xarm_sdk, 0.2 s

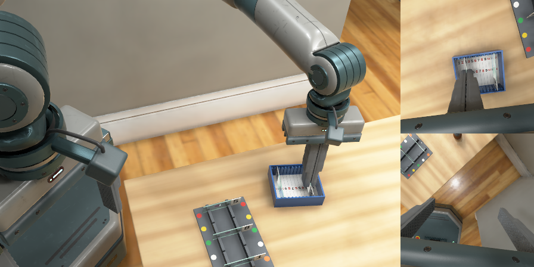R 662 -253 267, 0 0 -100, 0 -100 0, 128. L 821 168 34, 5 -6 -100, -81 -59 0, 0. Camera 925 -383 732, -37 57 -74, 84 54 0
right.set_servo_cartesian([662.1, -253.4, 266.7, -180.0, 0.1, -0.1])
right.set_gripper_position(850)
left.set_servo_cartesian([821.3, 167.7, 34.4, 180.0, -4.4, -53.9])
left.set_gripper_position(0)

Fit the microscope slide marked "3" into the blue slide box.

left.set_servo_cartesian([821.7, 168.2, 29.0, 180.0, -4.4, -53.9])
